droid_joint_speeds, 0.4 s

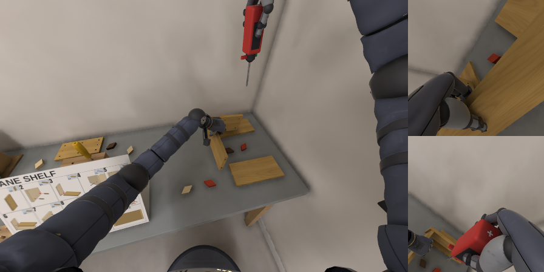R joints 106 24 -55 69 72 -100 23, 618 -141 578, 0 0 -100, 95 30 0, 35, tips 17 25 124, 22 75 126, 6 75 125, -12 67 122, -28 71 109. L joints 50 1 -46 63 43 -58 -45, 661 -62 114, 37 8 -93, -24 97 -1, 14, tips 10 -22 128, 19 -48 122, 5 -52 123, -13 -58 121, -25 -52 106. Torso joints 782. Base. Head 0 47. Camera 131 0 673, 68 0 -73, 0 -100 0

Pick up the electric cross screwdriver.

[0.00, 0.00, 0.00, 0.00, 0.00, 0.00, 0.00, 0.79, 0.000, 0.000, 0.000, 0.000, 0.000, 0.000, 0.000, 0.000, 0.000, 0.000, 0.000, 0.000, 0.000, 0.000, 0.000, 0.00, 0.00, 0.00, 0.00, 0.00, 0.00, 0.00, 1.00, 0.008, 0.005, 0.002, 0.002, 0.011, -0.008, 0.000, 0.016, -0.011, 0.003, 0.027, -0.013, 0.004, 0.010, -0.005, 0.000, 0.000, 0.000, 0.000, 0.00, 0.00]
